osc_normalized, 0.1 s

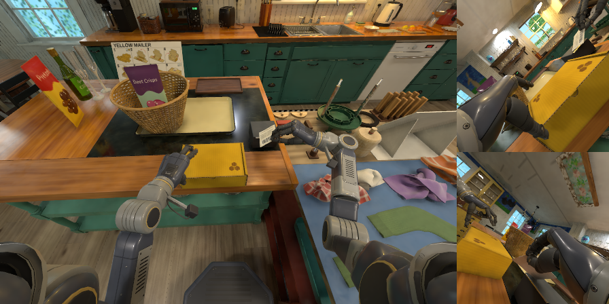R 557 -179 138, 24 81 -53, 17 50 85, 0, tips 14 41 124, 23 52 125, 7 52 125, -10 41 57, -22 42 51. L 441 138 115, 59 -4 -81, -77 27 -58, 96, tips 15 12 123, 24 -104 125, 6 -106 125, -10 -40 66, -21 -39 60. Base. Head 0 49. Camera 111 -1 578, 65 0 -76, 0 -100 0

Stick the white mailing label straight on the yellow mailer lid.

[-0.059, 0.124, 0.011, 0.011, 0.020, -0.003, 0.99, 0.006, 0.006, -0.002, 0.000, 0.000, 0.000, 0.000, 0.000, 0.000, 0.000, 0.000, 0.000, 0.000, 0.000, 0.000, 0.000, 0.000, 0.000, 0.000, 0.000, 0.000, -1.00, 0.000, 0.000, 0.000, 0.000, 0.000, 0.000, 0.000, 0.000, 0.000, 0.000, 0.000, 0.000, 0.000, 0.000, 0.000, 0.000, 0.000, 0.000, 0.000, 0.000]
